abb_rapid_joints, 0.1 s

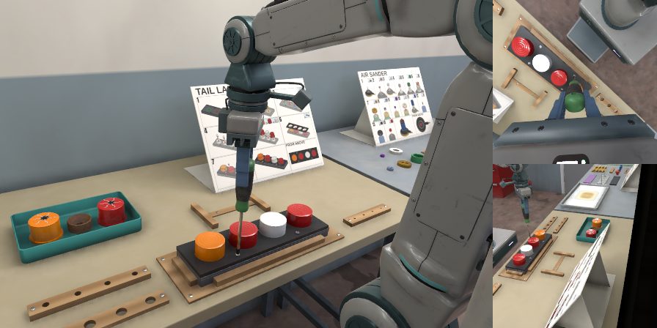R joints 1 -11 6 118 1 73 138, 366 34 1073, 0 -1 -100, -73 68 -1, 31. Torso joints 430. Base. Camera -117 388 1351, 74 -55 -40, -57 -82 6
MoveAbsJ [0.7,-11.5,6.4,118.1,0.7,73.1,138.4], vmax, fine, tool0;
g_MoveTo 31.1;
Set_torso [430.3];
Set_base [0.0,0.0,0.0];

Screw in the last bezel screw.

MoveAbsJ [0.8,-11.2,6.5,118.7,0.6,72.5,139.0], vmax, fine, tool0;
g_MoveTo 21.4;
Set_base [0.1,0.0,0.0];
